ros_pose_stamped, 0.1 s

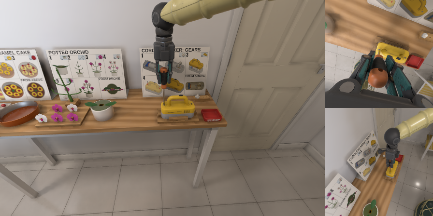R 715 97 235, 1 0 -100, 23 -97 0, 30. Camera 136 13 514, 78 12 -61, 16 -99 0
pose: {position: {x: 0.7151, y: 0.0975, z: 0.2351}, orientation: {x: 0.993, y: 0.118, z: 0.003, w: 0.002}}
gripper: {position: 0.0300}

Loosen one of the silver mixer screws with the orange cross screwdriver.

pose: {position: {x: 0.7155, y: 0.0963, z: 0.2339}, orientation: {x: 0.933, y: 0.359, z: -0.001, w: -0.004}}
gripper: {position: 0.0211}
